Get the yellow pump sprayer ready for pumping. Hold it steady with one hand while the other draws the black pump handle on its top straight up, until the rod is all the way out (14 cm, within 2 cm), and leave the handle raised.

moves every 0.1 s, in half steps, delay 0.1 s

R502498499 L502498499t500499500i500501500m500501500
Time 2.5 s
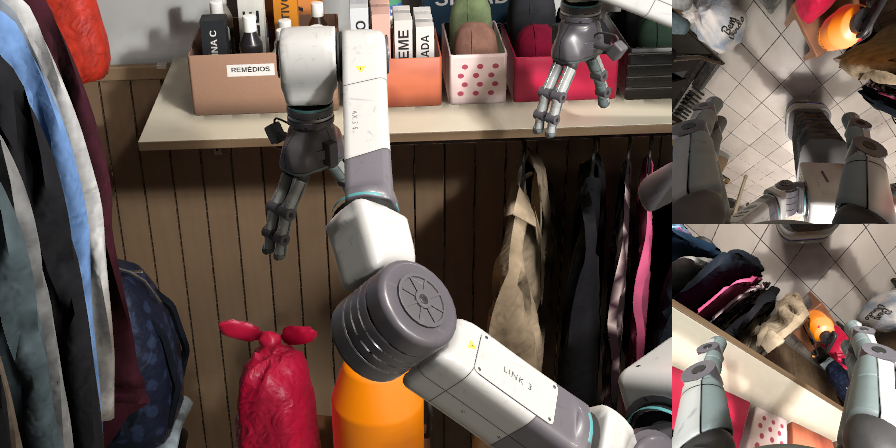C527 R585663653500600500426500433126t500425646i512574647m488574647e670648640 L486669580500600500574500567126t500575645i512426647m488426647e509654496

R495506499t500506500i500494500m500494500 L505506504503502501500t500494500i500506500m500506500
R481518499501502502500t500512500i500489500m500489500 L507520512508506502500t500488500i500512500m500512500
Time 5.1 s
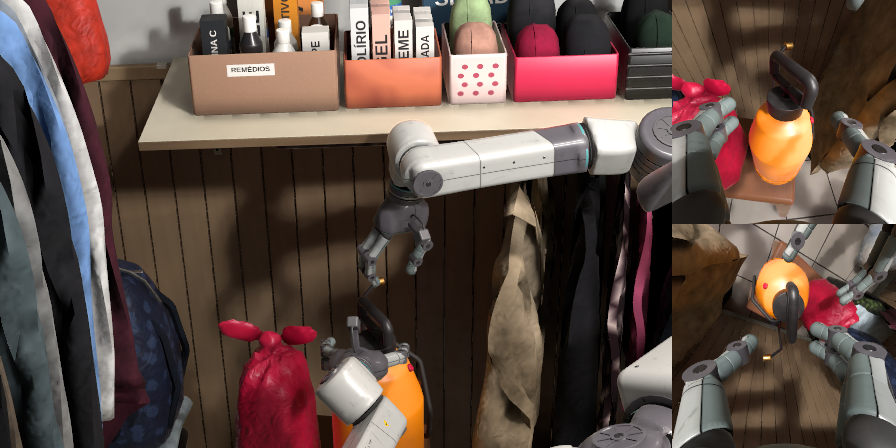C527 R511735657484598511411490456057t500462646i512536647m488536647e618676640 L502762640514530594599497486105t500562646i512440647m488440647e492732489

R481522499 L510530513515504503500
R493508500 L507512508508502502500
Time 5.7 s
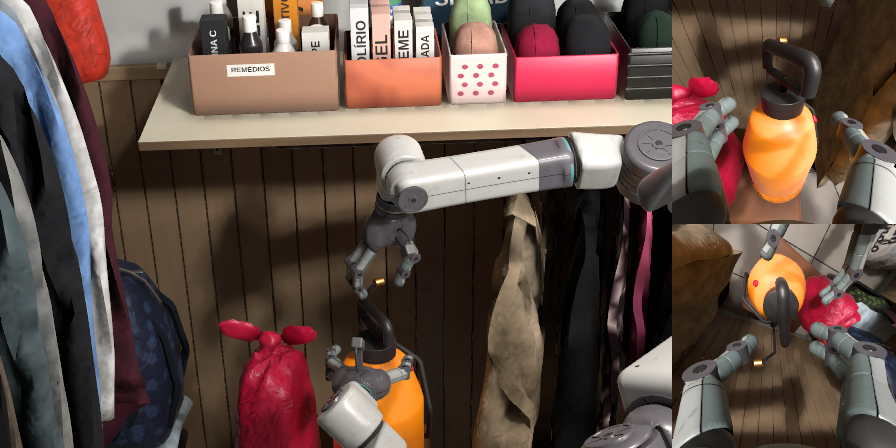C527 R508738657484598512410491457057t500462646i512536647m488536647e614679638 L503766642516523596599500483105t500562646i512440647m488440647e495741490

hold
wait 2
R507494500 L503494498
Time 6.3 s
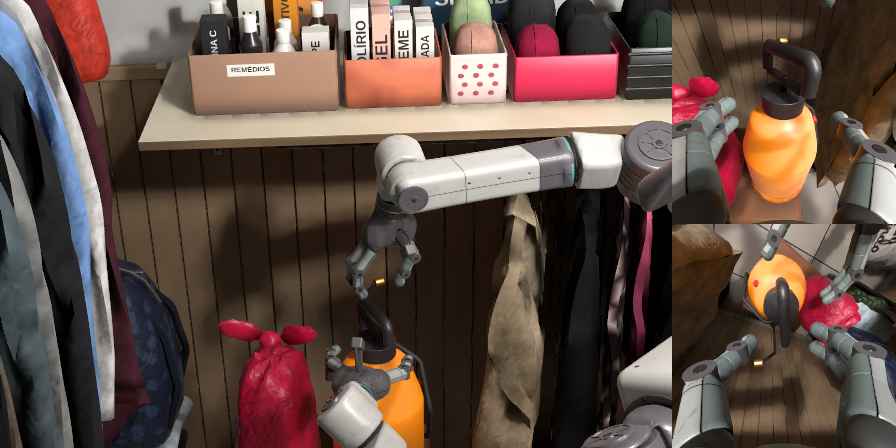C527 R509738658484598512410491457057t500462646i512536647m488536647e615679638 L503766642516523596599499483105t500562646i512440647m488440647e495741490

hold
hold
hold
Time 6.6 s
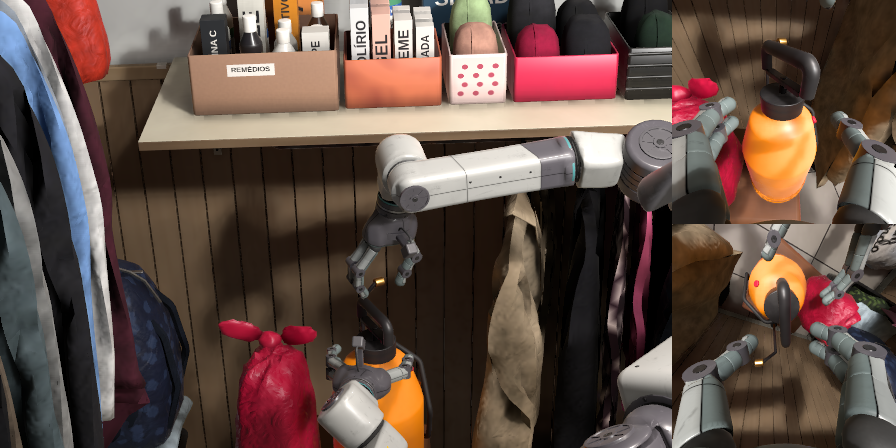C527 R509738657484598512410491457057t500462646i512536647m488536647e615678638 L503766642516523596599499483105t500562646i512440647m488440647e495741490

R501508502t500505500i500495500m500495500 L505500513501500502500t500494500i500504500m500504500
R499522503e484516493 L507504528t500493500i500505500m500505500
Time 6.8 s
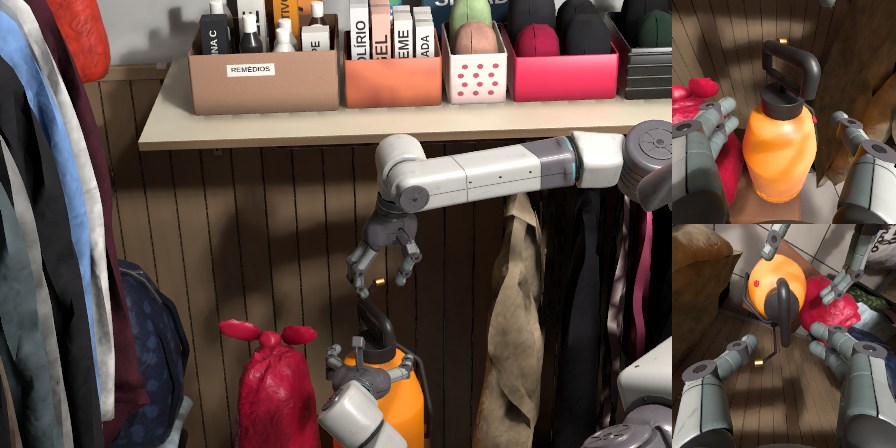C527 R508739657484598512410491457055t500463646i512536647m488536647e615679638 L503766643516523596599500483103t500560646i512441647m488441647e495741491

R496536505500502500500t500505500i500495500m500495500 L509508541i500505500m500505500
R495538503t500505500i500494500m500494500 L510508545t500498500i500505500m500505500
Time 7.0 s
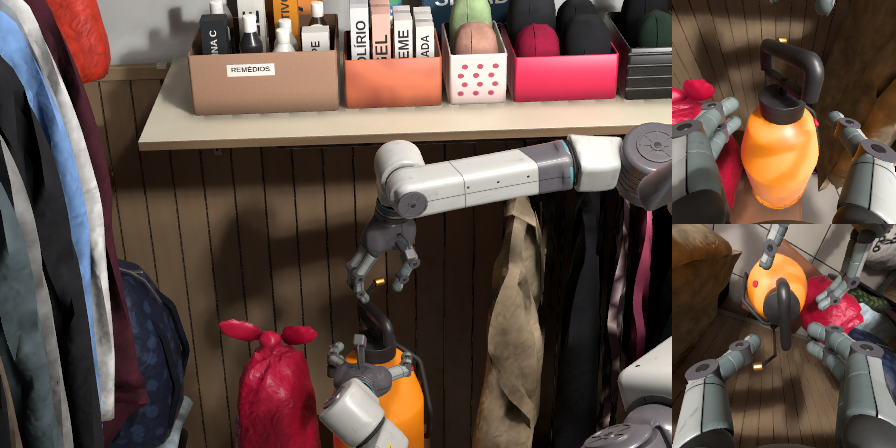C527 R508742658484598512410491457049t500466646i512533647m488533647e614679638 L504767646516523596599500483095t500556645i512443647m488443647e495742493

R496542505t500505500i500494500m500494500 L511510544i500505500m500505500
R497534506t500505500i500494500m500494500 L510506542t500499500i500505500m500505500
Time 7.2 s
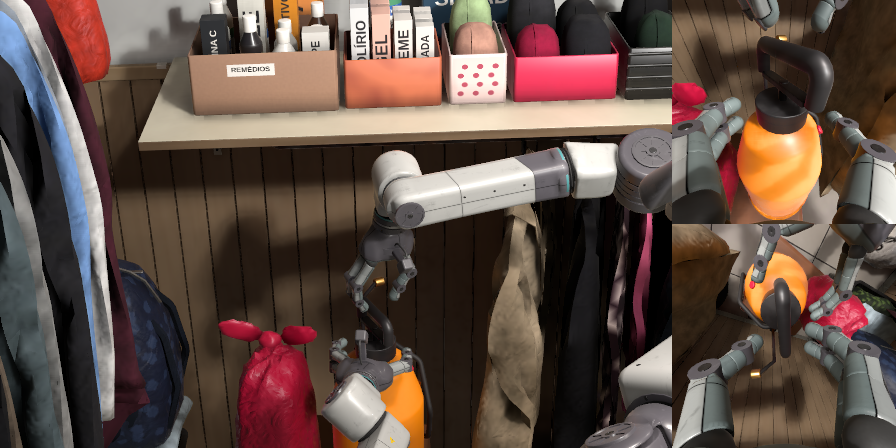C527 R507747658485598512410491457044t500469646i512530647m488530647e613681638 L505769651517523596599500483092t500555646i512446647m488446647e496743498

R499526503t500506500i500494500m500494500 L510504533t500498500i500505500m500505500
R500518500t500506500i500494500m500494500 L508502523t500497500i500505500m500505500
